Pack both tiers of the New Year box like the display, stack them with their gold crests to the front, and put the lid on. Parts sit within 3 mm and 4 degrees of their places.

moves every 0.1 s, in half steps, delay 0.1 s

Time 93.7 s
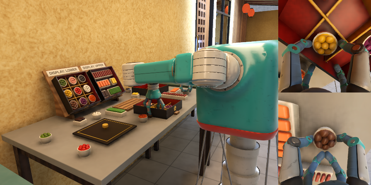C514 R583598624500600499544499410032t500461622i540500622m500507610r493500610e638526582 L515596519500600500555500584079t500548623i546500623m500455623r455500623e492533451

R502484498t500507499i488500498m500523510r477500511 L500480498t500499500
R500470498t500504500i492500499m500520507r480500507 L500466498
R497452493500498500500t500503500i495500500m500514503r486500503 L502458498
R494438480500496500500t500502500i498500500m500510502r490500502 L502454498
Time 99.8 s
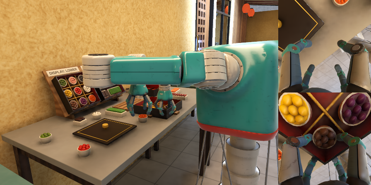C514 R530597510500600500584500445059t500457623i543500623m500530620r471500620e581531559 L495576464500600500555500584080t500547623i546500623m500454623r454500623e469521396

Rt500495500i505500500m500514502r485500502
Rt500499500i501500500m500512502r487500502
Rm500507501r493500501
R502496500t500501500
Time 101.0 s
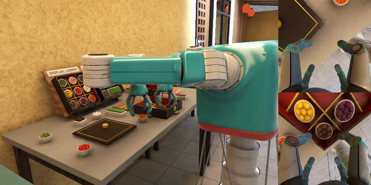C514 R531584510500600500584500445079t500453623i547500623m500546623r454500623e581523560 L496576464500600500555500584080t500547623i546500623m500454623r454500623e469521396

hold
hold
hold
B501500493
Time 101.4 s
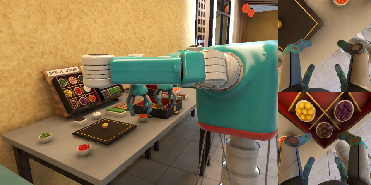C514 R530584509500600500584500445079t500453623i547500623m500546623r454500623e581523560 L495576464500600500555500584080t500547623i546500623m500454623r454500623e469521396

B503500479
R502498500 B506500462
R504498503 L502496502 B508498450
B510497441
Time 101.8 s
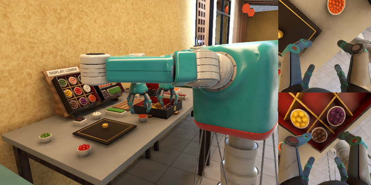C514 R534583515500600500579500439079t500453623i547500623m500546623r454500623e586523562 L496576473500600500561500579080t500547623i546500623m500454623r454500623e465521405

B511495436
L502498500 B511493439
B511490446
B510487454
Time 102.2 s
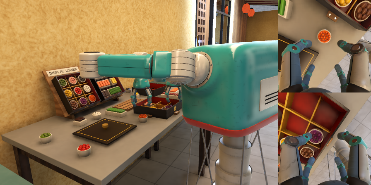C514 R547584530500600500564500423079t500453623i547500623m500546623r454500623e607523564 L500576497500600500577500564080t500547623i546500623m500454623r454500623e455521436

B509485464
L500498498 B507483475
B506482487
hold
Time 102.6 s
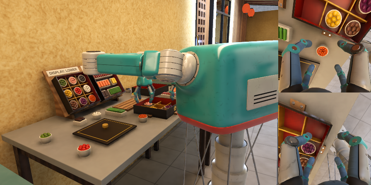C514 R553584537500600500555500416079t500453623i547500623m500546623r454500623e620523563 L503576509500600499584500555080t500547623i546500623m500454623r454500623e452521457

hold
L501496496
hold
hold
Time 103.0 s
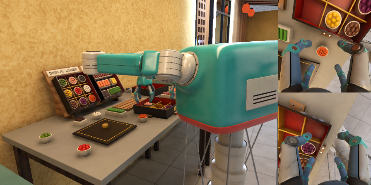C514 R554583537500600500554500416079t500453623i547500623m500546623r454500623e620523563 L503576509500600500584500555080t500547623i546500623m500454623r454500623e452521458

hold
hold
L498484498t500502500i503500500m500497500r497500500 B500500500
L495472495500498500500t500504500i505500500m500495500r495500500
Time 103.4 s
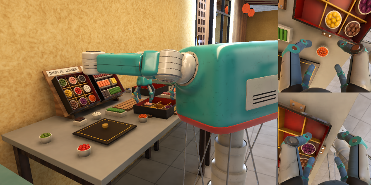C514 R553584537500600500555500416079t500453623i547500623m500546623r454500623e620523564 L503576509500600500584500555080t500547623i547500623m500454623r454500623e452521458

L485468485500492500500t500504500
L469472481500486500500
L463482480500486500500
L464492476500486500500
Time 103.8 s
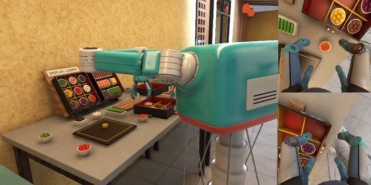C514 R554584537500600500555500416079t500453623i547500623m500546623r454500623e620523563 L498570507500600500579500561088t500551623i551500623m500449623r449500623e450517453

L448496467500478500500
L425498456500470500500
L407498446500462500500
L394498437500456502500
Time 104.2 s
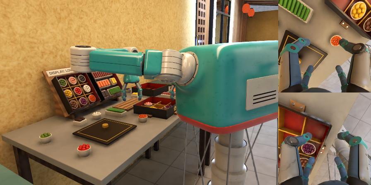C514 R553584537500600500555500416079t500453623i547500623m500546623r454500623e620523564 L484570499501600500566500575088t500551623i551500623m500449623r449500623e446515440

L389496434500454502500
L392496437500456500500
L409498447500464500500
L431498457500470502500
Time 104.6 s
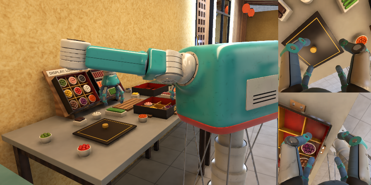C514 R553584537500600500555500416079t500453623i547500623m500546623r454500623e620523564 L460569485501600500538500593088t500551623i551500623m500449623r449500623e447510416

L451496470500478502500
L462498476500486500500
L455498472500482500500
L438498463500474500500
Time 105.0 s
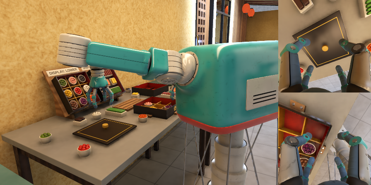C514 R554584537500600500555500416079t500453623i547500623m500546623r454500623e620523564 L449570479501600500522500597088t500551623i551500623m500449623r449500623e449507407

L414496450500464502500
L400498441500458502500
L403498443500460500500
L416496450500466500500
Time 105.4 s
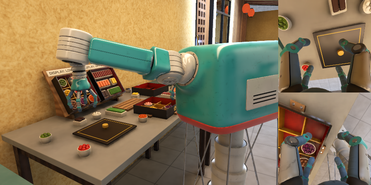C514 R554584537500600500555500416079t500453623i547500623m500546623r454500623e620523564 L430570468500600500494500600088t500551623i551500623m500449623r449500623e452504401

L440496463500476502500
L457498473500482502500
L459502473500482500500
L451510470500480500500
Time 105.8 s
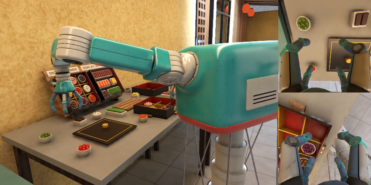C514 R554584537500600500555500416079t500453623i547500623m500546623r454500623e620523564 L416570460500600500476500597088t500551623i551500623m500449623r449500623e453504399

L440530463500476502500
L437552460500474502500
L451570470500480500500
L471576482500488500500e487522522
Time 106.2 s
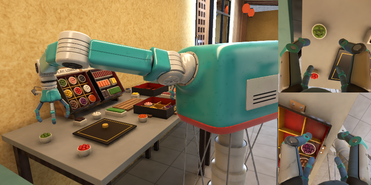C514 R554584537500600500554500416079t500453623i547500623m500546623r454500623e620523564 L403579453500600500459500591088t500551623i551500623m500449623r449500623e451507400

L487560491e490518516
L496534497500498502500
L503516496
hold
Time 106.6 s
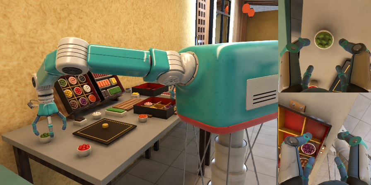C514 R554584537500600500554500416079t500453623i547500623m500546623r454500623e620523564 L401590451500600500455501589088t500551623i551500623m500449623r449500623e449511404

hold
L500496500
L500500500
L498510498
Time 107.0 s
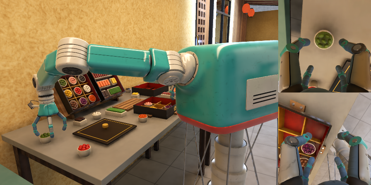C514 R554584537500600500554500416079t500453623i547500623m500546623r454500623e620523563 L401591452500600500455500589088t500551623i551500623m500449623r449500623e449511404

L497522495
L498528498
L500526498
L500514498
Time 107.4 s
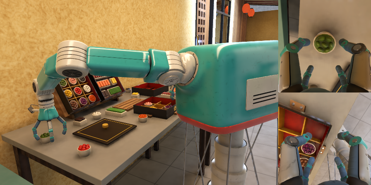C514 R554584537500600500554500416079t500453623i547500623m500546623r454500623e620523564 L400596451500600500455501589088t500551623i551500623m500449623r449500623e448513405

L500502498
hold
hold
Lt500490500i491500500m500509500r509500500
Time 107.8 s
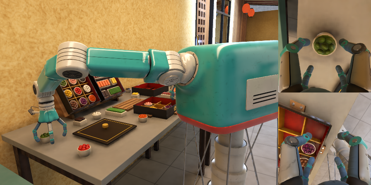C514 R554584537500600500554500416079t500453623i547500623m500546623r454500623e620523563 L400597451500600500455500589088t500551623i551500623m500449623r449500623e448514405

Lt500495500i495500500m500505500r505500500
Lt500484498i478500497m500522497r522500497
Lt500497500i495500500m500505500r505500500
Lt500501500i501500500m500504500r504500500
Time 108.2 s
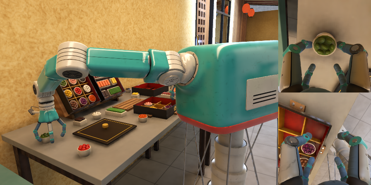C514 R554584537500600500554500416079t500453623i547500623m500546623r454500623e620523563 L400597451500600500455500589067t500542623i541500623m500461622r461500622e448514405

Lt500490498i486500498m500510498r510500498
Lt500479495i471500492m500525492r525500492
Lt500476493i466500488m500529489r529500489
L500492500t500483496i475500493m500514496r514500496
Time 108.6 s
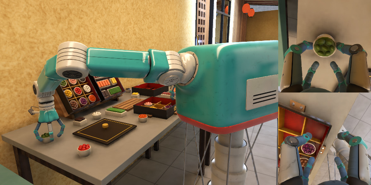C514 R554584537500600500554500416079t500453623i547500623m500546623r454500623e620523563 L400597451500600500455500589050t500540623i539500623m500476619r476500619e448514405

L500484500t500489498i484500496m500495503r495500503
L502470500502502500500t500493499i490500498m500484507r484500507
L505452503502504500500t500496500i494500500m500483506r483500506
L518438514500512500500t500497500i496501500m500486503r486500503
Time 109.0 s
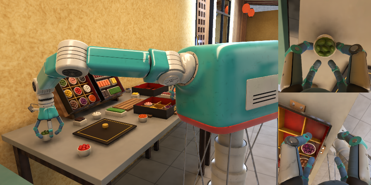C514 R554584537500600500554500416079t500453623i547500623m500546623r454500623e620523563 L400593452500600500456500590050t500540623i539500623m500476620r476500620e449513405

L533430527500526500500t500498500i498501500m500490502r490500502
L543442539500534500500t500499500i498501500m500493501r493500501
L547464540500536500500i499501500m500494501r494500501
L543484538500534500500i498501499
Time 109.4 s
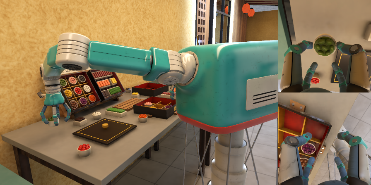C514 R554584537500600500554500416079t500453623i547500623m500546623r454500623e620523563 L408580458500600500475500597064t500542623i541500623m500465623r465500623e450508402

L534492532500528500500t500495499i494501499m500502499r502500499
L538496534500530498500t500491499i488501498m500509498r509500498
L552498545500540498500t500488498i483501497m500513497r513500497
L566498558500552500500t500490498i485501497m500509498r509500498
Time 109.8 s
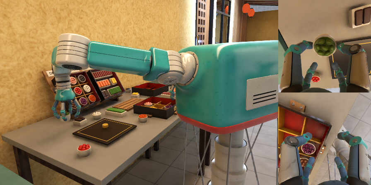C514 R554584537500600500554500416079t500453623i547500623m500546623r454500623e620523563 L417579466500600500500500600060t500541623i541500623m500467622r467500622e450508404

L574498566500560500500t500494499i490501498m500501500r501500500
L569498561500556500500t500496499i494501499m500494501r494500501
L555496548500544500500t500498500i496501500m500491502r491500502e492508529
L541496537500534500500t500499500i498501500m500492502r492500502e494502529
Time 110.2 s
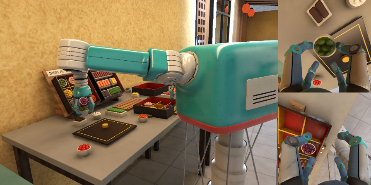C514 R554584537500600500554500416079t500453623i547500623m500546623r454500623e620523563 L432579480500600500541500591058t500541623i540500623m500470621r470500621e448511410

L535498530500526500500t500499500i499501500m500493501r493500501e495504524
L540498535500532498500t500499500i499501500
L555496548502544498500t500496499i495501499m500501500r501500500
L567496561502554500500t500492499i489501498m500507499r507500499
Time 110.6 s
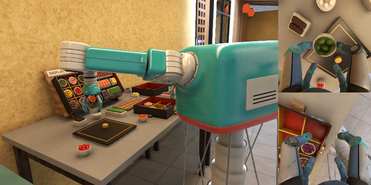C514 R554584537500600500554500416079t500453623i547500623m500546623r454500623e620523564 L441579488500600500563500578066t500542623i542500623m500462623r462500623e446512416

L574498566500558500500t500488498i482501496m500514497r514500497
L568498559500554500500i484502497m500511497r511500497
L550496543500542500500t500493498i489502498m500503499r503500499
L540496535500532500500t500496499i493502499m500495501r495500501
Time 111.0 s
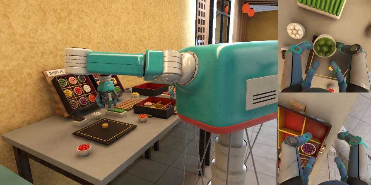C514 R554584537500600500554500416079t500453623i547500623m500546623r454500623e620523564 L456579502500600500589500546053t500540623i539500623m500474620r474500620e445517429

L535498530500528500500t500497499i496502499m500491502r491500502
L543498538502534498500t500498500i498502500m500491502r491500502
L559496553502546498500t500499500i499502500m500493501r493500501
L573496564500558500500i499502500m500495501r495500501
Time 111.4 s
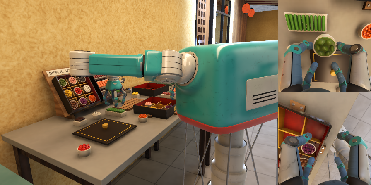C514 R554584537500600500554500416079t500453623i547500623m500546623r454500623e620523564 L465579510500600500598500521063t500542623i541500623m500465622r466500622e446519438

L580498569500562500500t500496499i495502499m500501500r501500500
L579498571500564500500t500492499i489502498m500507499r507500499e532508592
L577496571502564500500t500488498i482502497m500514497r514500497
L571502562502556500500i484502497m500511497r511500497
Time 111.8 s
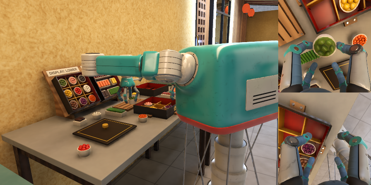C514 R554584537500600500554500416079t500453623i547500623m500546623r454500623e620523564 L482579526500600500596500473061t500541623i540500623m500467622r467500622e451523457

L557514549500546500500t500493499i489502498m500502499r502500499
L537524530500530500500t500495499i494502499m500494501r494500501
L518526514502514500500t500497499i497502499m500491502r491500502
L505518503t500498500i499502500m500491502r491500502
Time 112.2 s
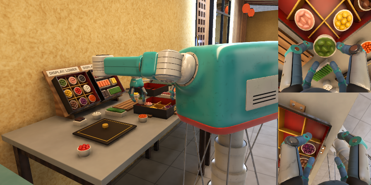C514 R554584537500600500554500416079t500453623i547500623m500546623r454500623e620523564 L493584535500600500584500446057t500541623i539500623m500471621r471500621e459526471

L502506498t500499500i499502500m500493502r493500502
Li499502500m500495501r495500501
Lt500496500i494502500m500501500r501500500
Lt500492499i488502498m500508498r508500498
L498500498t500489498i484502497m500512497r512500497
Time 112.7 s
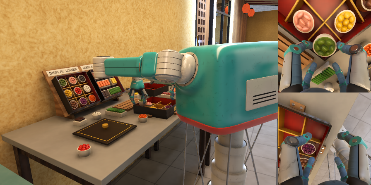C514 R554584537500600500554500416079t500453623i547500623m500546623r454500623e620523564 L493586536500600500584501445065t500542623i541500623m500463623r463500623e459527471

L496508497t500491498i486502497m500509498r509500498
L495518497500502500500t500494499i491502498m500501500r501500500
L496524497t500496499i495502499m500494501r494500501
L498526500t500498500i497502500m500492502r491500502
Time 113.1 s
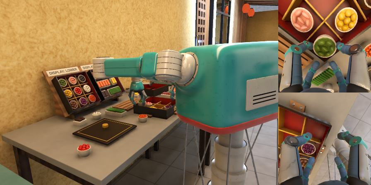C514 R554584537500600500554500416079t500453623i547500623m500546623r454500623e620523564 L492588535500600500583500445054t500541623i539500623m500473621r473500621e459528471

L498526500t500499500i499502500m500492502r492500502
L496522497t500499500i499502500m500494501r494500501
L496516497i499502500
L498510498t500495499i493502499m500502499r502500499
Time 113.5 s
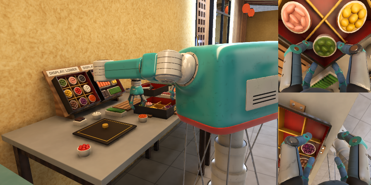C514 R554584537500600500554500416079t500453623i547500623m500546623r454500623e620523564 L492594535500600500583500444064t500542623i541500623m500464623r464500623e459532471

Lt500492499i488502498m500508499r508500499
Lt500489498i483502496m500512497r512500497
Lt500490498i486502497m500508498r509500498
Lt500494499i491502499m500501500r501500500
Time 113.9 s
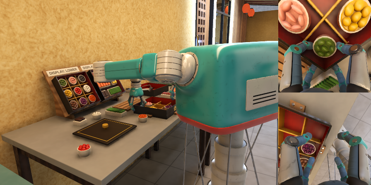C514 R554584537500600500554500416079t500453623i547500623m500546623r454500623e620523564 L491596535500600500583500444058t500541623i540500623m500469622r469500622e459532471

L502498498t500497500i496502500m500493502r493500502
L504498499t500499500i498502500m500491502r491500502
L506498499t500499500i499502500m500492501r492500501
Lt500499500i500502500m500494501r494500501
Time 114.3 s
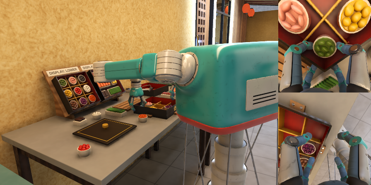C514 R554584537500600500554500416079t500453623i547500623m500546623r454500623e620523564 L492596535500600500583500445060t500541623i540500623m500468622r468500622e459532471

L504498501i499501500
Lt500495499i493502499m500503499r503500499
Lt500491499i487502498m500510498r510500498
Lt500489498i484502497m500513497r512500497
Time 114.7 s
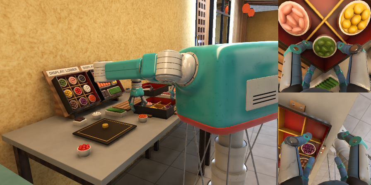C514 R554584537500600500554500416079t500453623i547500623m500546623r454500623e620523564 L492596536500600500583500444065t500542623i541500623m500463623r463500623e459533471

Lt500491499i487502498m500508499r508500499
Lt500496499i494501499m500499500r499500500
Lt500501500i501500500m500493501r494500501
Lt500502500i502500500m500492501r492500501
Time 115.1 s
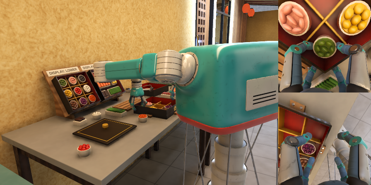C514 R554584537500600500554500416079t500453623i547500623m500546623r454500623e620523564 L492596536500600500583500445054t500540623i539500623m500473621r473500621e460533471

Lt500503500i503500500m500492501r492500501
Lt500504500i504500500m500493501r493500501
Lt500506500i506500500m500489501r489500501
Lm500490501r490500501
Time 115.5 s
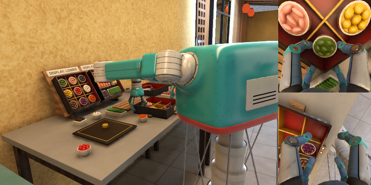C514 R554584537500600500554500416079t500453623i547500623m500546623r454500623e620523564 L492596536500600500583500445067t500544623i543500623m500464622r464500622e460533471

Lt500501500i503500500
hold
Lm500498500r498500500
L502492498i504500500
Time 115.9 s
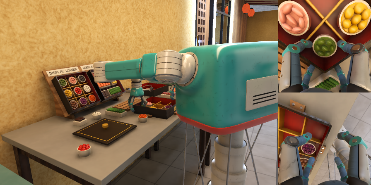C514 R554584537500600500554500416079t500453623i547500623m500546623r454500623e620523564 L492596535500600500583500445078t500547623i545500623m500455623r455500623e459533471

L502486498
L500476498
L500464498i501500500
L500462500i499500500
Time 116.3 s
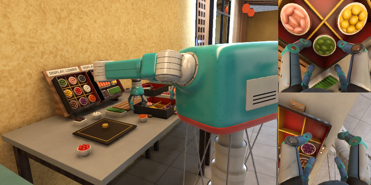C514 R554584537500600500554500416079t500453623i547500623m500546623r454500623e620523564 L493594535500600500583500444079t500547623i548500623m500454623r454500623e459531471

L500472500
L500484498
L500490498
hold
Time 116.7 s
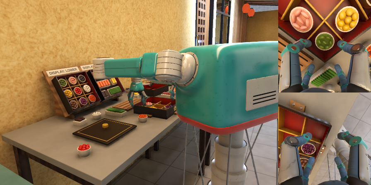C514 R554584537500600500554500416079t500453623i547500623m500546623r454500623e620523564 L492588535500600500583500445079t500547623i547500623m500454623r454500623e459529471

hold
hold
R502484498 L501484496t500495500i495500500m500505500r505500500
R506468499 L498472491
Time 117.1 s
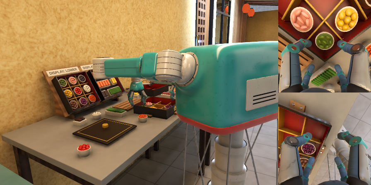C514 R554584537500600500554500416079t500453623i547500623m500546623r454500623e620523564 L492588535500600500583500445079t500547623i547500623m500454623r454500623e459528471

R518450504 L492468478t500495500i495500500m500505500r505500500
R533442509 L485474464500502500500t500495500i495500500m500505500r505500500
R548452514 L484482460i495500500m500505500r505500500
R556472516 L484492458500504500500t500487497i481500496m500519496r518500496
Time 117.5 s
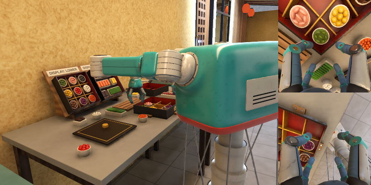C514 R557574539500600500554500416079t500453623i547500623m500546623r454500623e624518565 L490582531500600501583501444069t500541623i542500623m500459623r459500623e456525467

R550488514 L476498440500504500500t500497500i495500500m500505500r505500500
R542496513 L464498417500506500500t500502501i502500501m500497501r497500501
R556498516 L453498392500508500500
R579498524e584490507 L449496381500508500500
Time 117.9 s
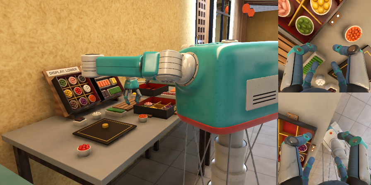C514 R568571542500600500554500416079t500453623i547500623m500546623r454500623e635516567 L484582518500600501581501441054t500535623i533500622m500467622r467500622e450523454

R602498531 L449496379500508500500
R617498536 L451496382498508500500
R621500539498500500500 L459498400498506500500
R615500538 L467496422500504500500
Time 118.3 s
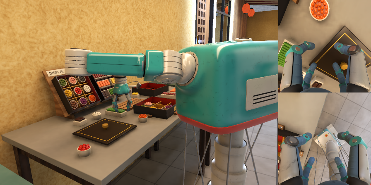C514 R590571549500600500554500416079t500453623i547500623m500546623r454500623e659514567 L473582492500600501577500436063t500538624i538500623m500462623r462500623e445516425

R592508529 L475498444500504500500
R565514522500500500500 L482498458
R536522514 L478498450498504500500
R515524505 L469498430498506500500
